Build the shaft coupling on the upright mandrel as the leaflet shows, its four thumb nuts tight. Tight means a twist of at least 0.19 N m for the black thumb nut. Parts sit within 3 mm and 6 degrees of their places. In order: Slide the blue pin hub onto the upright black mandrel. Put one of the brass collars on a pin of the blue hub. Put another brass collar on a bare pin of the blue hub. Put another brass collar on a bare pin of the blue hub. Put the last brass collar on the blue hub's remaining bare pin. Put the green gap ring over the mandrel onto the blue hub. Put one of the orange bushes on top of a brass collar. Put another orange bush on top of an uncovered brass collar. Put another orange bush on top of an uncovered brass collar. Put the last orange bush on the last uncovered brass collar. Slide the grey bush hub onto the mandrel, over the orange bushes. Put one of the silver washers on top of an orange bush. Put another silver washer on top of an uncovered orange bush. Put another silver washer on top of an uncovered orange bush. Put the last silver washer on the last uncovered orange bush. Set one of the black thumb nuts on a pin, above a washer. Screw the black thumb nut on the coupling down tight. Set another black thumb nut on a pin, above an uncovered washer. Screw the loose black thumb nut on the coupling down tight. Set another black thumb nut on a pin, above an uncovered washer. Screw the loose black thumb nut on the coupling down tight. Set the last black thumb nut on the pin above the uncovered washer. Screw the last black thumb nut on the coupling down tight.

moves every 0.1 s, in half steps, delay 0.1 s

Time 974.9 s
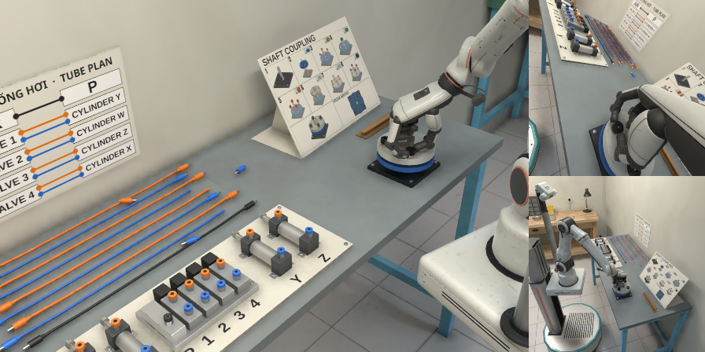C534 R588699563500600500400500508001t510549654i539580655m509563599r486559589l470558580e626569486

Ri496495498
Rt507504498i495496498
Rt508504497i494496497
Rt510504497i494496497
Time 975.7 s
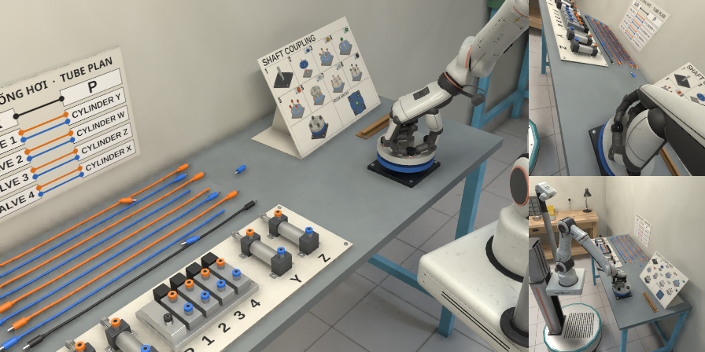C534 R588699563500600500400500508008t522544654i527585656m509563599r486559589l470558580e625569486

Rt505499500i498501500
Rt503496500i499503500
Rt502495500i499505500
Rt497497499i502503499
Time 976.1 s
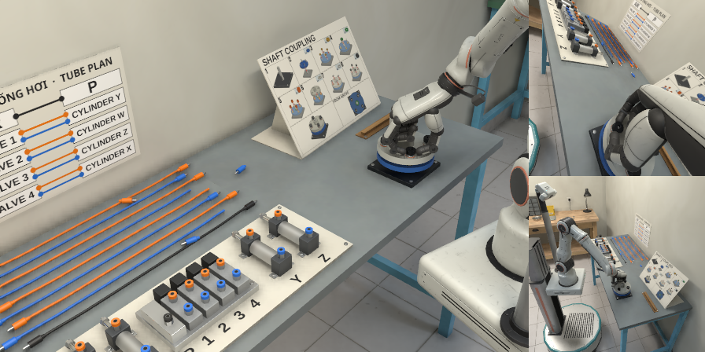C534 R588699563500600500400500508014t526541654i525588656m509563599r486559589l470558580e625569486

Rt490500500i508500500
Rt485504500i514496500
Rt486506500i514494500
Rt492507499i508494499
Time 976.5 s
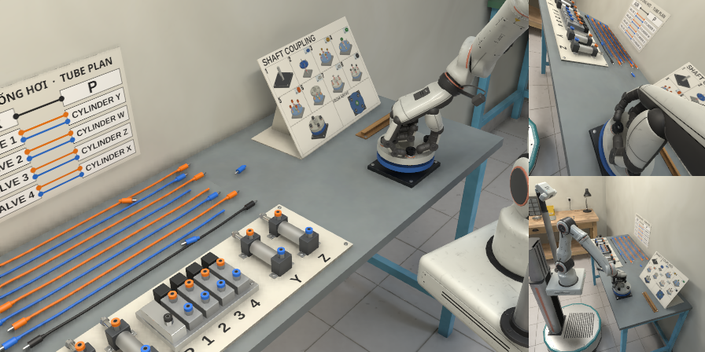C534 R588699563500600500400500508010t511543654i539586656m509563599r486559589l470558580e626569486

Rt500508499i500493498
Rt505509499i495491498
Rt506508499i494491498
Rt506505499i496494498
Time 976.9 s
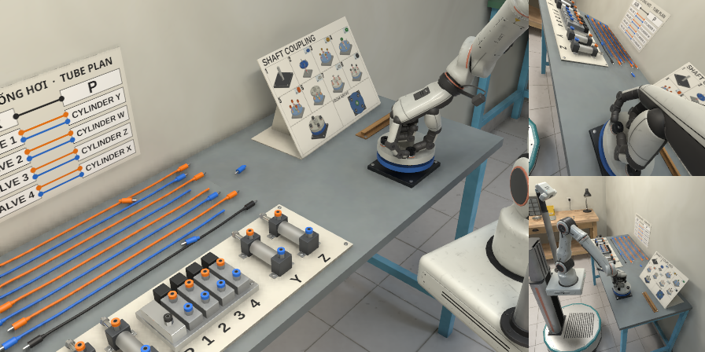C534 R588699563500600500400500508001t510549654i539580655m509563599r486559589l470558580e626569486

Rt507505498i496495497
Rt507504498i495496497
Rt508504498
Rt509504498i494496497
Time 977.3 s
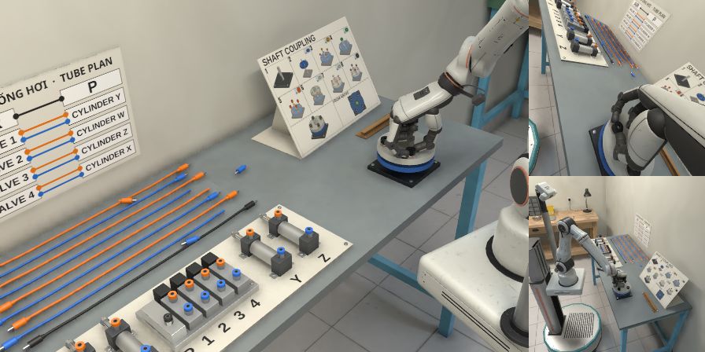C534 R588699563500600500400500508002t512548654i536581656m509563599r486559589l470558580e625569486

Rt510504498i494496497
Rt510505498
Rt509505497i496495496
Rt508506497i497494497
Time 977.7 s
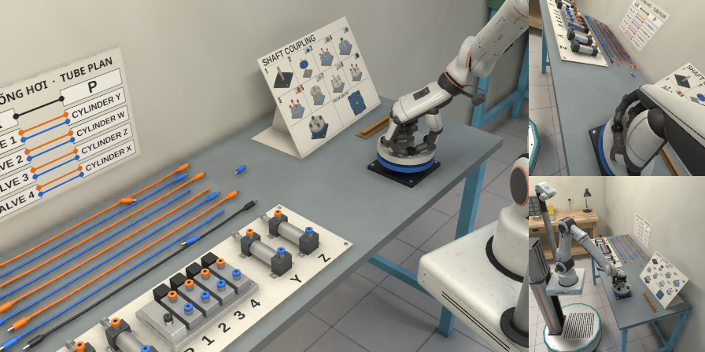C534 R588699563500600500400500508007t518545655i530585656m509563599r486559589l470558580e625569486

Rt505503498i499496498
Rt503498499i500501499
Rt502495500i501505500
hold
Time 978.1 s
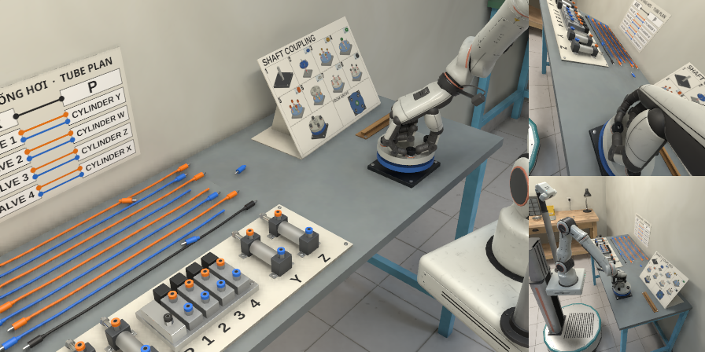C534 R588699563500600500400500508011t521542654i529587656m509563599r486559589l470558580e625569486

Rt501497500i499503500
Rt503498500i498501500
Ri497500500
Rt499500500i500501500
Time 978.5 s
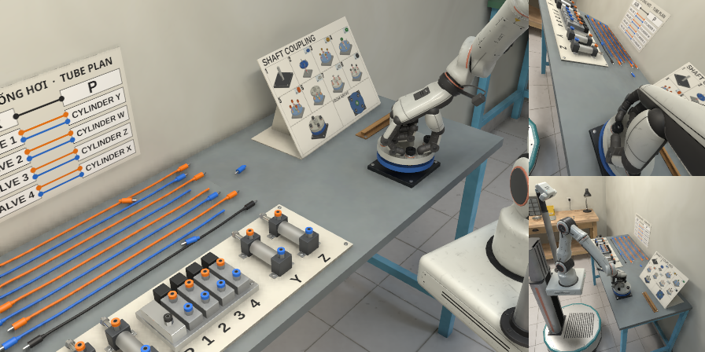C534 R588699563500600500400500508016t523539654i527590656m509563599r486559589l470558580e626569486

Rt500502500i498502500m500499504r500499502l500499501
Rt501502501i498502501m499499507r500498505l500498504
hold
R500500500500492500500t501498500i498503500l501499503
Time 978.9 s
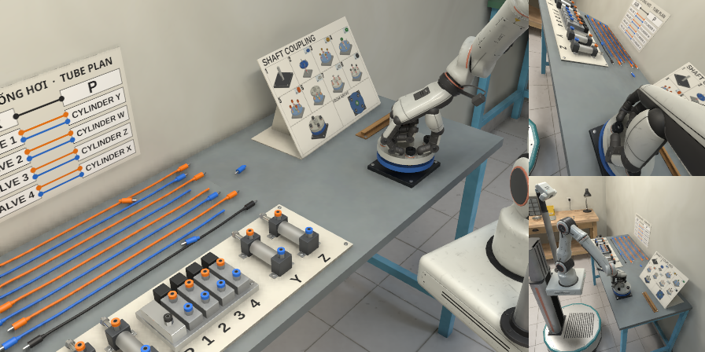C534 R588699563500600500400500508015t524541655i525592657m509562605r486557593l469556583e625569486

R500498500500478500500t500498500i499502500m500500501
R499498497500470500500
R499498497500468500500
R499500497500468500500
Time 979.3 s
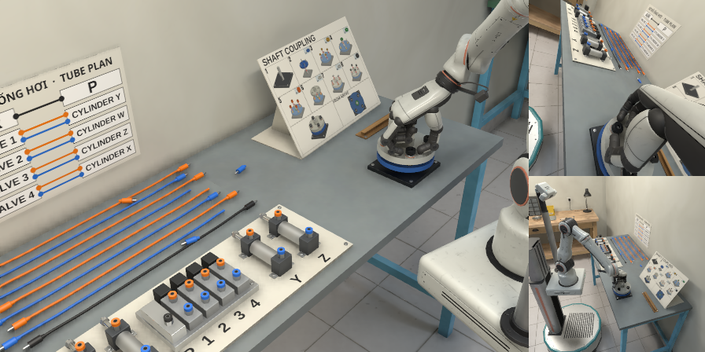C534 R588699563500600500400500491018t524539654i524594657m509562606r486557594l470555584e625570490

R500498500500468500500
R500498500498476499500
R498498499498490499500
hold
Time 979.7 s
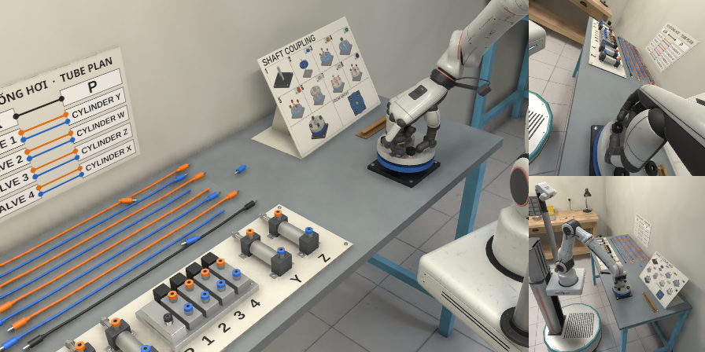C534 R588699563500600500404500472018t524539655i524594657m509562606r486557594l470555584e624572495

hold
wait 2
Rt501506500i501495500
hold
Ri501494500
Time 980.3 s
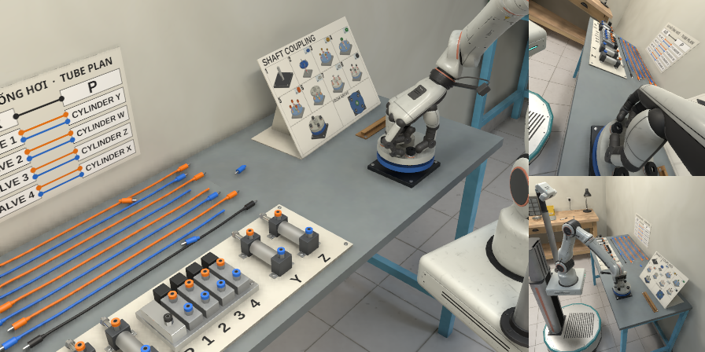C534 R588699563500600500404500472014t524541655i525592657m509562606r486557594l470555584e624572495

Rt500498500i500494500
Ri500494500
Ri501494500
Rt500501500i500499499
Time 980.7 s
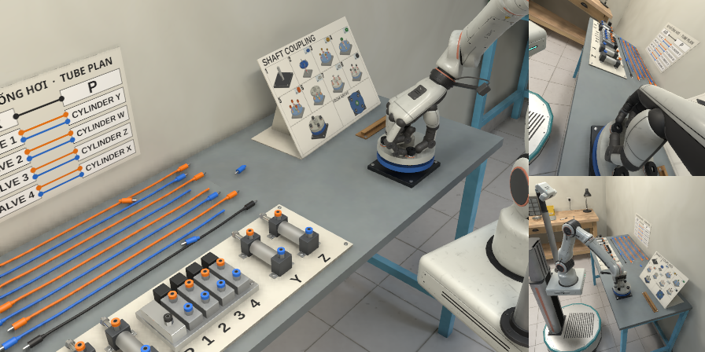C534 R588699563500600500404500472012t524541655i525585658m509562605r486557594l470555584e624572496

Rt501509497i501493496m500500498r499500498l500500499
R503500499t501516494i502486492m500499495r499500496l500500496
Rt502520491i504481489r500500496l501500496
Ri504482490m500500495r500500496l501501496
Rt502520492i503481490m500500495r500500496l501501496
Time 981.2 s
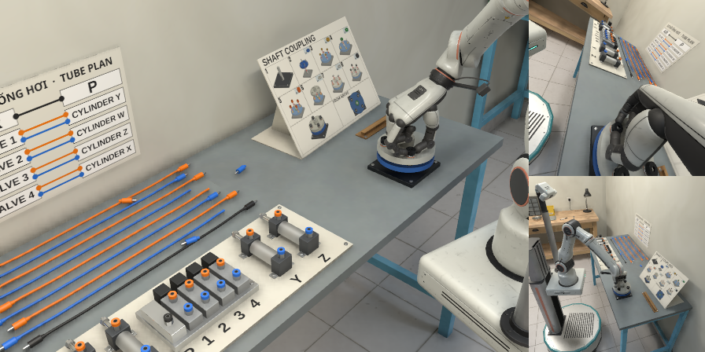C534 R588699563500600500404500472007t524544654i526584656m509561601r486557590l470555581e624572496

Ri502481490r500501496
Rm500500496r500501496l500501497
Rm500500496r500501496l500501497
R501498498500506500500
